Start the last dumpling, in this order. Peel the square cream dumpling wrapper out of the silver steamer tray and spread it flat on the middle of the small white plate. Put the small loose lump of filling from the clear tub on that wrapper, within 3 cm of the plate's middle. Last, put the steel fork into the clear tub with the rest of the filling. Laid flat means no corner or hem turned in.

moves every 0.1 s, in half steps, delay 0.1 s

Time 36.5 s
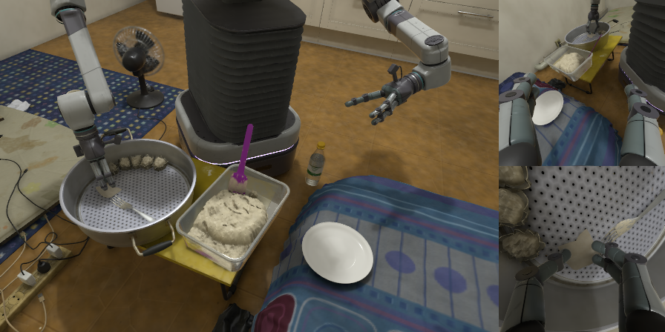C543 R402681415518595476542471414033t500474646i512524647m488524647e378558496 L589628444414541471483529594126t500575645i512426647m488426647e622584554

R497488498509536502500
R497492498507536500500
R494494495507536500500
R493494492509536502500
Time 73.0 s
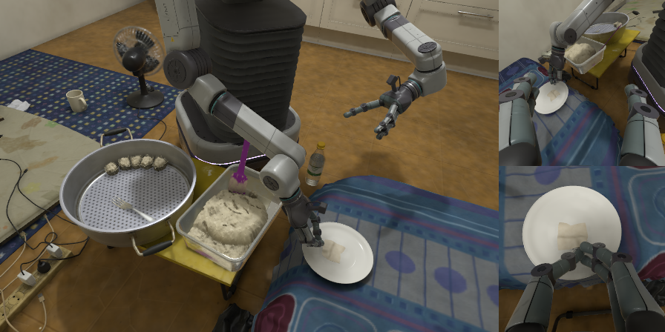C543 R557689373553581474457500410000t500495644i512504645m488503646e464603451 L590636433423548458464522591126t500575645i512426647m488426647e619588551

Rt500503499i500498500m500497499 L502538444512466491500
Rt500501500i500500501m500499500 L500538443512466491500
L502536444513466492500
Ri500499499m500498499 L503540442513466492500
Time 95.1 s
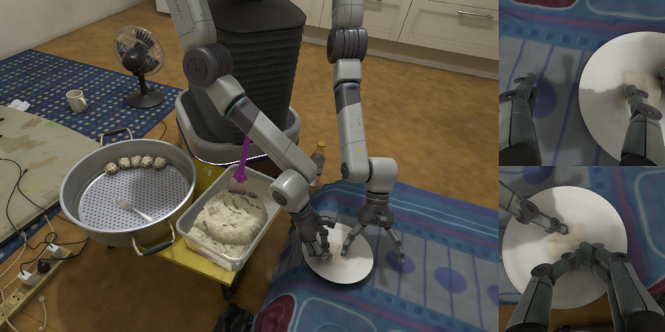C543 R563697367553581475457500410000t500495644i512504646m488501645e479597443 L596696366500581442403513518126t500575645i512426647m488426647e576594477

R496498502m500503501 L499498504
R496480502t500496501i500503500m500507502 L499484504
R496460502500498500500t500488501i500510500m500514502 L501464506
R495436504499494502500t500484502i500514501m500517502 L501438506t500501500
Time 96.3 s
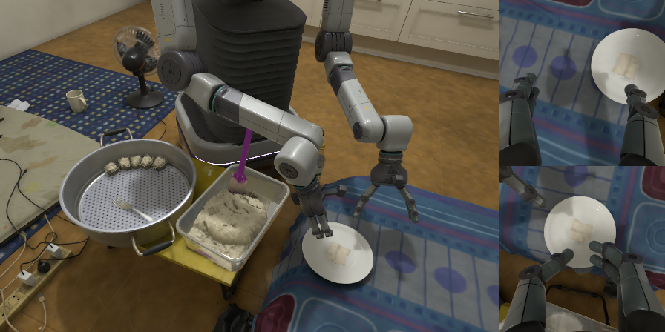C543 R557669373542591496494499400023t500479645i512519647m488519646e461599438 L604672388505587451401512511126t500575646i512426647m488426647e574606509

R476464522505466516500 L528468573512492501500
R472470524505466516500 L527468570512492501500
R469476529505466516500 L524470565510494500500
R465484531504466518500 L523474557509494502500
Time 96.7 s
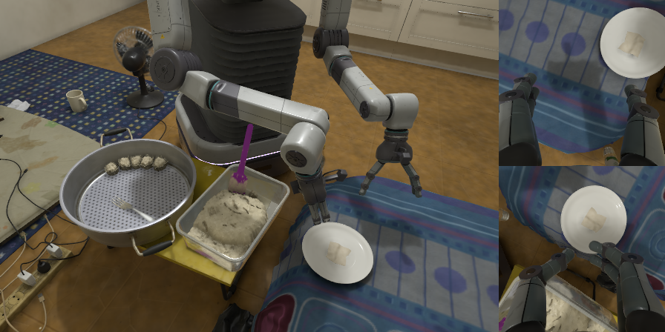C543 R551662378529595509520503402022t500480645i512519647m488519647e459597433 L611665404507590458401511506126t500575646i512426647m488426647e575607520

R463490533504466518500 L517478548507494500500
R461494536504466518500 L514482538507496500500
R460498537505466516500 L510486527504498501500
R459502539505466516500 L505490514
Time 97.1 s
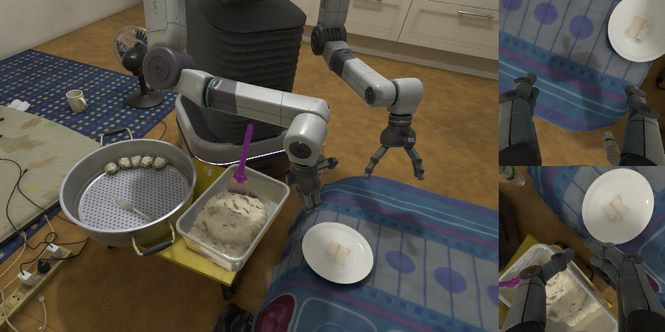C543 R543660385515598516541509409022t500480645i512519647m488519647e456596431 L614661413508592462401510504126t500575646i512426647m488426647e575608524

R457502538504468518500
R457502541504466518500
R459500539505466516500
R457502541504466518500
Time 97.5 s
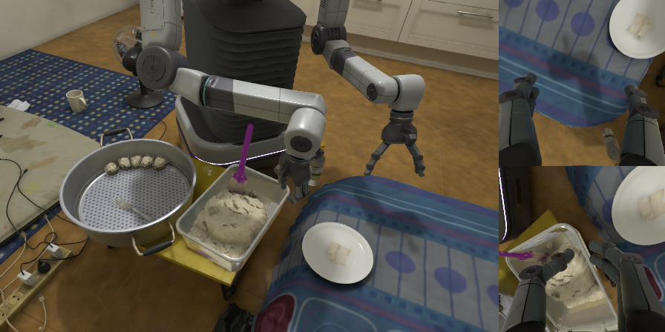C543 R533661395495598521563519425022t500480645i512519647m488519647e452595431 L615660415508593463401510503126t500575646i512426647m488426647e575608525

R459502539502466517500
R459502539504468518500e489496492
R460500537505470516500
R467500531503474512500
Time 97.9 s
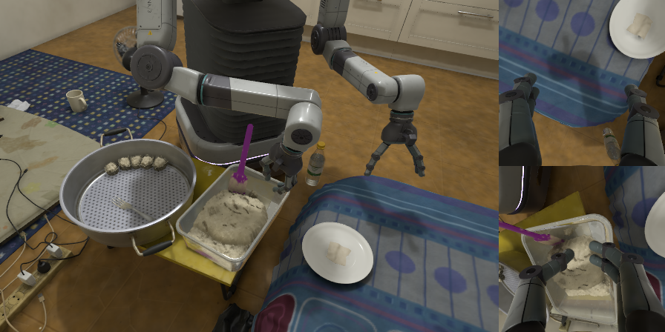C543 R523662403478595520577530443022t500480645i512519647m488519647e448595430 L615661415508593463401510503126t500575646i512426647m488426647e575608525

R475500524502480511500
R488500513
R496498505502496501500
hold
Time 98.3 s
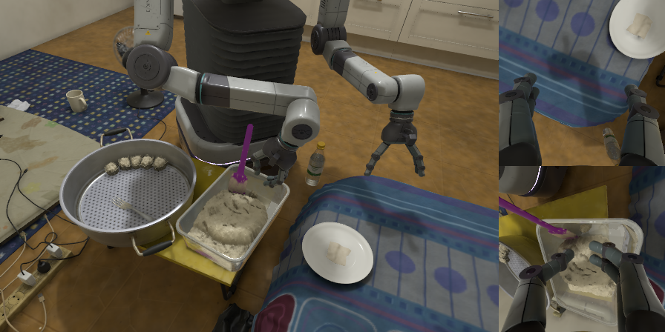C543 R519662407469593518581536453022t500480645i512519647m488519647e447595430 L615660415508593463401510503126t500575646i512426647m488426647e575608525

R500496500500500500500
hold
hold
R496516509
R492536517
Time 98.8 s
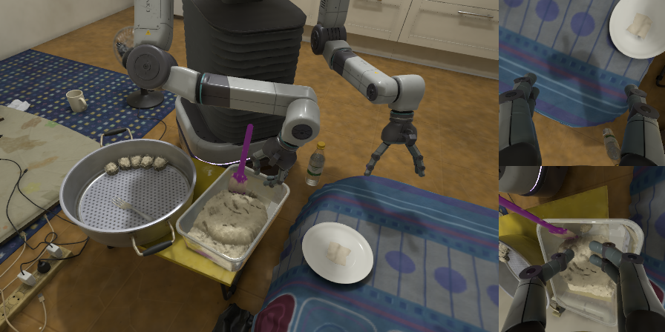C543 R519663407469593518581536454022t500480645i512519647m488519647e447595430 L615660415508593463401510503126t500575646i512426647m488426647e575608525

R490550520
R490556520500502500500
R490558517
R490556513
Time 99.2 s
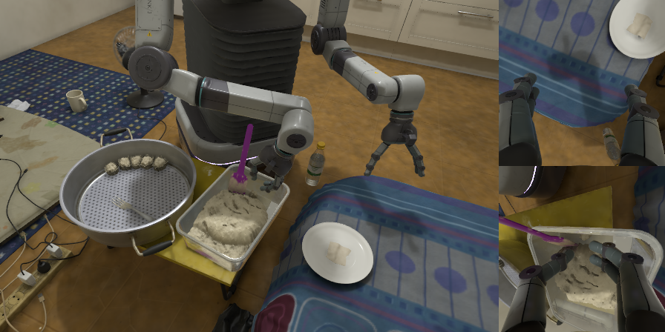C543 R517674411469593519581536453022t500480645i512519647m488519647e447597434 L615661415508593463401510503126t500575646i512426647m488426647e575608525

R491548508498500499500
R494538505
R498528503
R499518502
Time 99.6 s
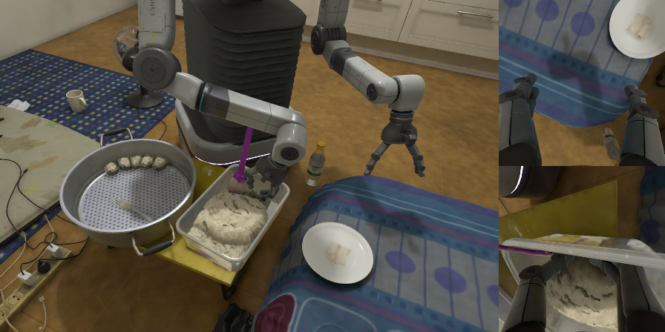C543 R515685413469593519581536453022t500480645i512519647m488519647e449598436 L615661415508593463401510503126t500575646i512426647m488426647e575608525

R499508502
hold
hold
Rt500502500i500498500m500497500
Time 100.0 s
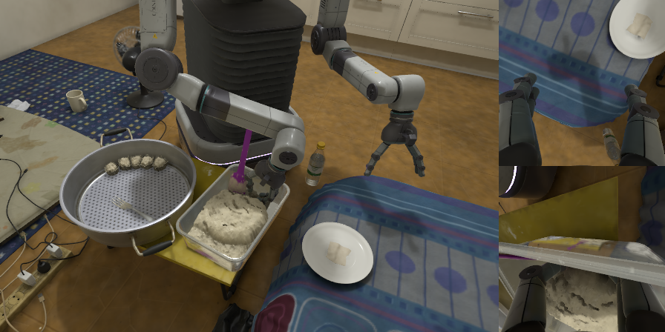C543 R515687413470593519581536453022t500480645i512518647m488519647e449598436 L615661415508593463401510503126t500575646i512426647m488426647e575608525

Rt500505500i500495500m500495500
Rm500495500
Rt500505500i500495500m500495500
Rt500505500i500495500m500495500
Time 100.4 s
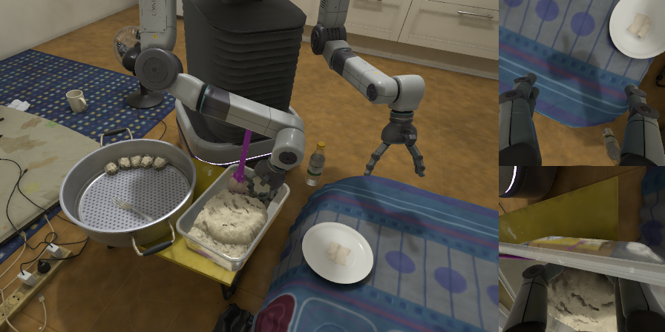C543 R515687413470593519581536453012t500485645i512515647m488514647e449598436 L615661415508593463401510503126t500575646i512426647m488426647e575608525

R500498500t500505500i500494500m500495500
Rt500505500i500494500m500495500
Rt500505500i500494500m500495500
Rt500505500i500493499m500495500
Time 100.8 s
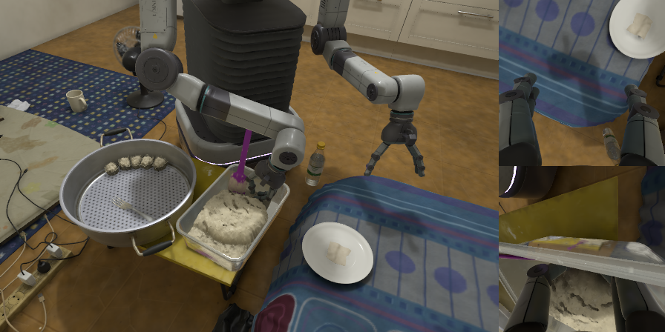C543 R515687413470593519581536453002t500490646i512510648m488508647e449598436 L615661415508593463401510503126t500575646i512426647m488426647e575608525

Rt500506500i500492499m500494500
Rt500506500i500492499m500494500
Rt500503499i500495499m500497500
Rt500507497i500493497m500496498
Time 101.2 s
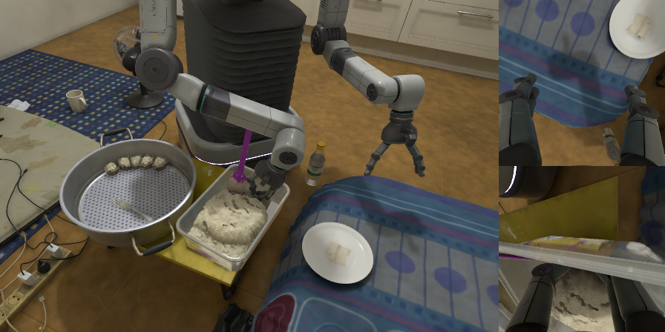C543 R515687413470593519581536453000t500493647i512505648m488503647e449598436 L615661415508593463401510503126t500575646i512426647m488426647e575608525

Rt500508497m500495498
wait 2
R503480500
R507458498
R513436492e499490482
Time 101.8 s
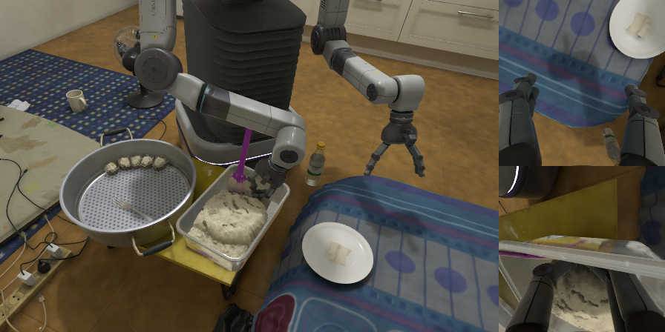C543 R516684413470593519581536453000t500493647i512505648m488503648e449598436 L615661415508593463401510503126t500575646i512426647m488426647e575608525

R518420486
R520408483
R519406482
R511440488
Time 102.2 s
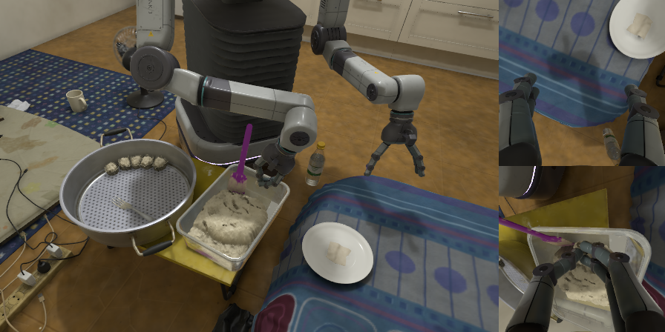C543 R520666409470594518581535453000t500493647i512505648m488503648e448596432 L615661415508593463401510503126t500575646i512426647m488426647e575608525

R502480497
Rt500507497
hold
hold
R512488494498512496500i500493498
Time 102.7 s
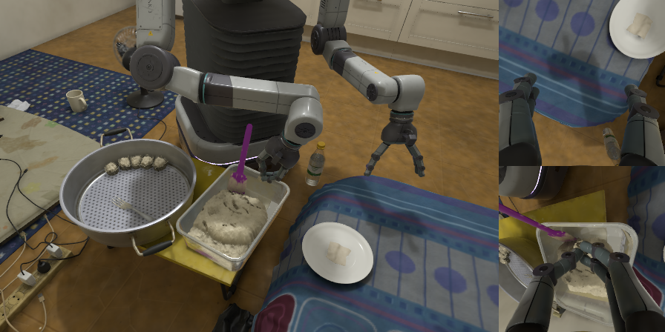C543 R521662408470593519581536453000t500493647i512505648m488503648e449595430 L615661415508593463401510503126t500575646i512426647m488426647e575608525

R525478483496524492500
R532474477494530488500i500493497
R535474476494534488500t500508497m500494498
R536476475494536488500
